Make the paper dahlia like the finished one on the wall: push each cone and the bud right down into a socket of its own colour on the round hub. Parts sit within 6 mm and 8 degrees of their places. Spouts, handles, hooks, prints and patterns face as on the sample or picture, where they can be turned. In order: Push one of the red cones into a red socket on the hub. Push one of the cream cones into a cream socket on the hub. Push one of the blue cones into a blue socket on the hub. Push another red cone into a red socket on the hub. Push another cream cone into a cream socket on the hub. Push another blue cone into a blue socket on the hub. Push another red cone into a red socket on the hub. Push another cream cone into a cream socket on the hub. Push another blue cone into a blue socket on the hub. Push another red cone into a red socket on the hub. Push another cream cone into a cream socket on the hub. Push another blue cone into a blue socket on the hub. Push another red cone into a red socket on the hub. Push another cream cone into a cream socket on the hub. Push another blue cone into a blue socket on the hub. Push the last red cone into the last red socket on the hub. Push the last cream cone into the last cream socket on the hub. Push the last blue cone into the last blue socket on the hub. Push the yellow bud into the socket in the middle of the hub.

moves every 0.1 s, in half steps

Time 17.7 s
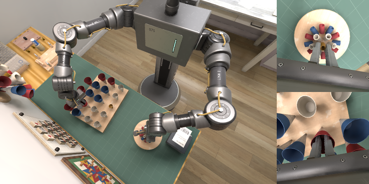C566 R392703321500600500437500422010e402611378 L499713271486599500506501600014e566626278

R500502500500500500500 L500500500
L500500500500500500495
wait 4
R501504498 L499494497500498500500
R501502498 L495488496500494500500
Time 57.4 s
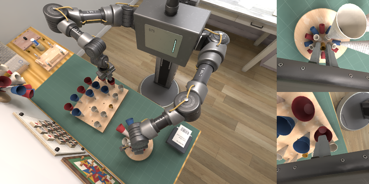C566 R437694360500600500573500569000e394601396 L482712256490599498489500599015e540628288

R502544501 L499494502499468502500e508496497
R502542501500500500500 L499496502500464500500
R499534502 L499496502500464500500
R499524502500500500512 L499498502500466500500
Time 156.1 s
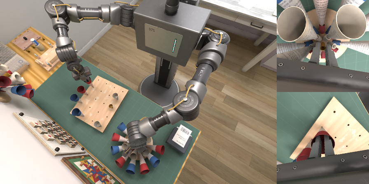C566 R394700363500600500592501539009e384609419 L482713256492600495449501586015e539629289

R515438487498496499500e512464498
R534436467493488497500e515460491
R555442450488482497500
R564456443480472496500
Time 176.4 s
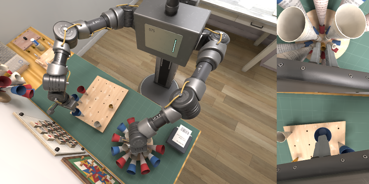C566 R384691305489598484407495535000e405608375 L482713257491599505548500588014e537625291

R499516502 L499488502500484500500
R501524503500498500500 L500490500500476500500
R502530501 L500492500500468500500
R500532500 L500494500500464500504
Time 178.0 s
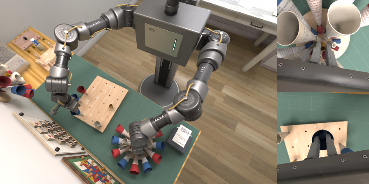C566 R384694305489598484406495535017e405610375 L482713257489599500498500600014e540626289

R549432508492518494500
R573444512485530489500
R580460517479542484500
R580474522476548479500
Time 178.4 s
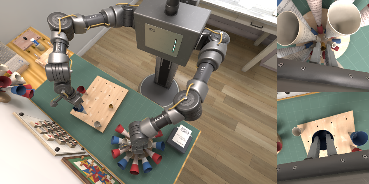C566 R398681307491596475416506554017e399603385 L482713257489599500498500600014e540626289

R579486524476550474500
R578492521477550473500e471512546
R579498519478550471500
R582502518478548471500
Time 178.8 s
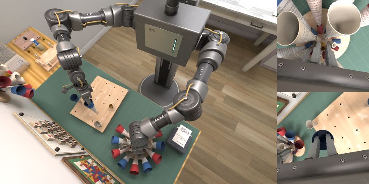C566 R415679312497592460445532577017e393606395 L482713257489599500498500600014e540627289

R581508515479546469500
R581512514478546464500
R583516510479546463500
R585520506482544462500
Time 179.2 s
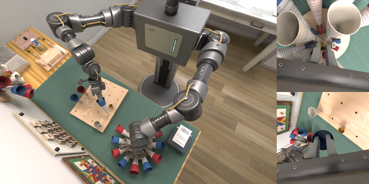C566 R433681315502584445484555582017e390613397 L482713257489599500498500600014e540627289

R587524501483542460500
R587526496482542457500e511536465
R583530490482538455500e513546460
R583536484484536456500e520560454
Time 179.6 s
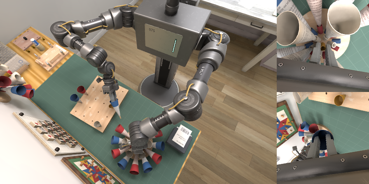C566 R451687315508573433528563572017e392621390 L482713257489599499498500600014e540626289

R582544468485532459500e527572444
R575548452487526464500
R560550437493518475500
R543546431497508488500
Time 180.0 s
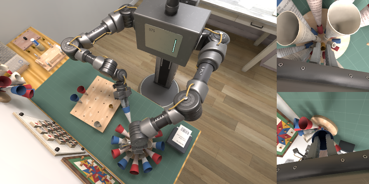C566 R467697305512565425557558558017e399637378 L482713257489599499498500600014e540627289

R524534445498502495500
R511520465
R504508482
hold
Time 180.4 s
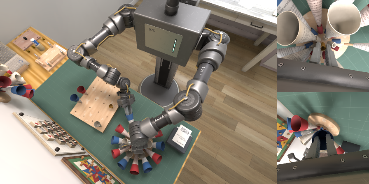C566 R471702297513564424559557557017e403644374 L482713257489599499498500600014e540627289

R498500499
hold
hold
hold
R499500497
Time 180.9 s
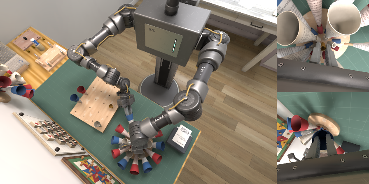C566 R471702297513564424559557557017e403644374 L482713257489599499498500600014e540627289

hold
hold
hold
R496502498500498500500
R493502497500496500500
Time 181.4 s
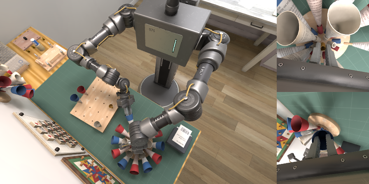C566 R470702296513564424558557558017e403645375 L482713257489599499498500600014e540627289

R489502495498492499500
R488502493499490497500
R488504493499490497500
R489504491500488500500e489500515
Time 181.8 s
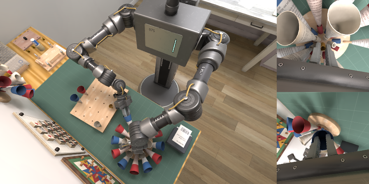C566 R468703295519563425555557562017e400646379 L482713257489599499498500600014e540627289

R493504491500490500500e492498509
R498504490498494499500e496500505
R501508487e503506497
R505508485
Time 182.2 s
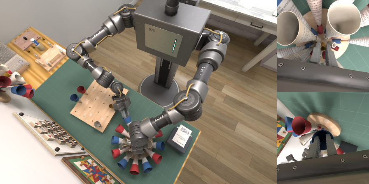C566 R467704292523563425552557563017e399646380 L482713257489599499498500600014e540627289

R507510483
R508510482
R508510482500500500500
R507508483
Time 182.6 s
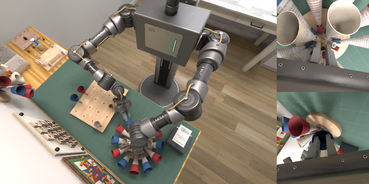C566 R469706289523563426552557564017e401648377 L482713257489599499498500600014e540627289

R506506485
R506506487
R507506483
R509508480
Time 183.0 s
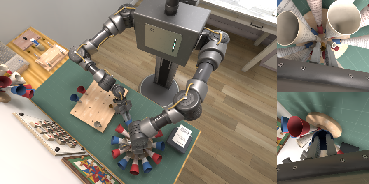C566 R469706288523563426552556564017e402648376 L482713257490599499498501600014e540627289

R509510474
R510512472
R513514471
R514516469 L497506507
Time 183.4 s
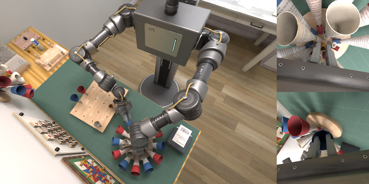C566 R470706287523563426552557564017e403648375 L483713256490599498497502600014e540627289

R512516472 L494506508
hold
R509512484
R506510492
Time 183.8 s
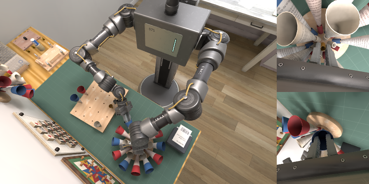C566 R470706287522563425552557564018e403649375 L483713256490599498497502600014e540627289

R502506501
R499502506501500498494
R499500508
R498500510 L493506510
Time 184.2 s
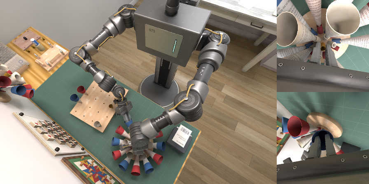C566 R470707288522563425553557563012e402649376 L483713256490599499497501600014e540626289

R497498507500498500495
R497498501500500500496
R497500501500500500497
R500500500
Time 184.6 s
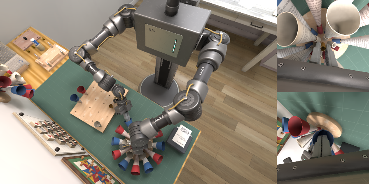C566 R469706288522563425552557563001e402649377 L483713256490600499497501600014e540627289

hold
R500500500 L497504507
hold
hold
R495494511
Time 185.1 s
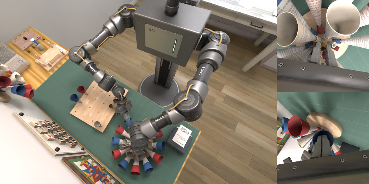C566 R469706288522563425552557563001e402649377 L483713256490599499497501600014e540627289

R489486526
R475474543503500499500e471472531
R461466559504500500500e461456544
R443464567511502500500
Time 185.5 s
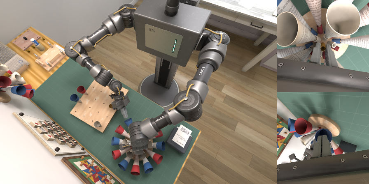C566 R464701297522564426553556564001e396644383 L483713256490599499497501600014e540627289

R428468569518506499500
R417472564528510497500
R415476561535514495500
R411478559538516497500e484430537
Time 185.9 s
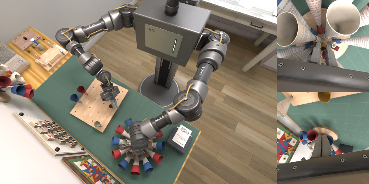C566 R447695311519576438558542569001e388631395 L483713256490599499497501600014e540627289

R409480559539518500500e490432533
R405482557539520500500e494442528
R406484555539520500500e496454524
R404482554537520501500e498460521
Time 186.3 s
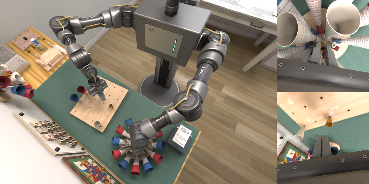C566 R428691323513590459568522570001e386619403 L483713256490599499497501600014e540627289

R405486552536520503500e501466513
R403488552537522505500e508456501
R403488552537522505500e517442492
R401490551534520506500e520438489
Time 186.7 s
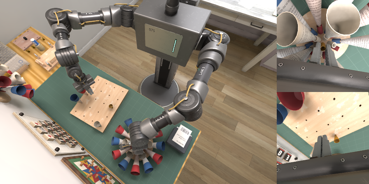C566 R407688335506598483578506562001e388609404 L483713256490599499497501600014e540626289

R402494549529518508500e521448487
R411498544521514507500e511472494
R425504537513510506500e501492503
R449514526e497504503
